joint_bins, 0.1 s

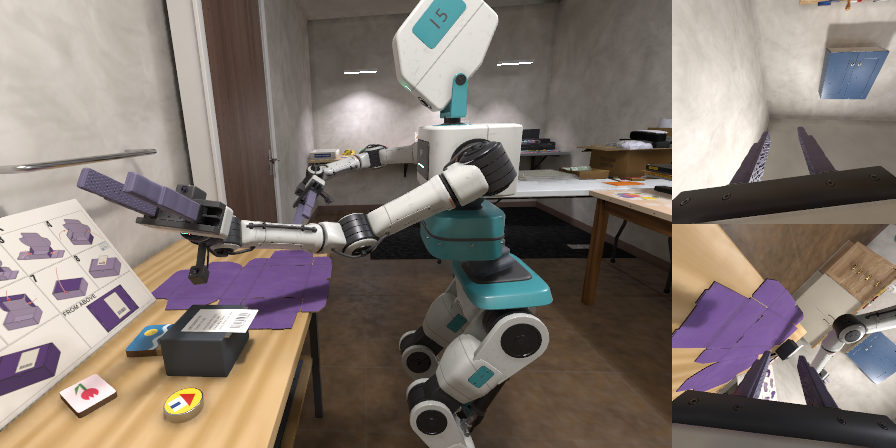R joints 81 50 -91 94 -32 43 -25, 501 -32 928, 5 92 -39, -62 34 71, 50. L joints 60 -5 47 62 18 44 106, 585 624 1152, 9 86 50, -98 15 -8, 50. Torso joints 281. Base. Camera 295 1005 1206, 9 -96 -27, -100 -8 -4

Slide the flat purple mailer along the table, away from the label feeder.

129 130 123 134 131 109 149 100 118 139 114 127 121 118 136 101 128 128 128 128
